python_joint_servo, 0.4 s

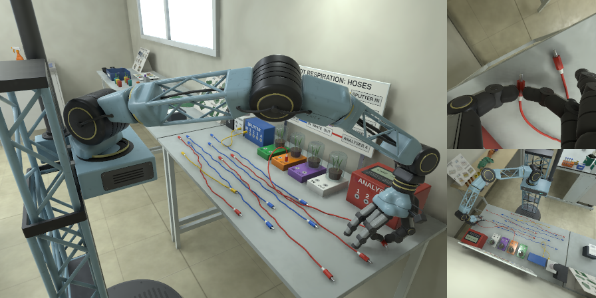R joints 49 73 31 55 140 -69 13, 737 -517 32, -17 -2 -98, -86 50 14, 5, tips 0 -17 159, 30 98 175, 0 12 160, -30 95 176. Torso joints 607. Base. Camera -23 -839 659, 46 78 -43, 86 -51 0
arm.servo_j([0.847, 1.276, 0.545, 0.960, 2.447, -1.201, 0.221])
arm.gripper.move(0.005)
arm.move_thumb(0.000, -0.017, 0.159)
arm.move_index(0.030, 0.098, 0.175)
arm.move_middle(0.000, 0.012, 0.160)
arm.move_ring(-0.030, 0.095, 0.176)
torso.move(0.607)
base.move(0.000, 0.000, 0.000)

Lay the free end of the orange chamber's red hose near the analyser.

arm.servo_j([0.844, 1.289, 0.539, 0.955, 2.440, -1.189, 0.227])
arm.gripper.move(0.000)
arm.move_thumb(0.000, -0.009, 0.154)
arm.move_index(0.030, 0.097, 0.176)
arm.move_middle(0.000, 0.000, 0.153)
